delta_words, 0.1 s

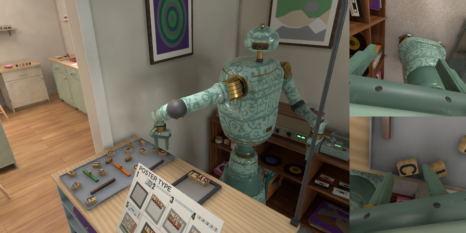R -108 791 1260, 1 100 -1, -95 2 32, 53. L 792 872 1251, 0 100 0, -76 0 -65, 110. Base. Camera 1711, -2 42 91, 100 4 0

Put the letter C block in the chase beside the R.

R down 7 tipaway 0 B500500500
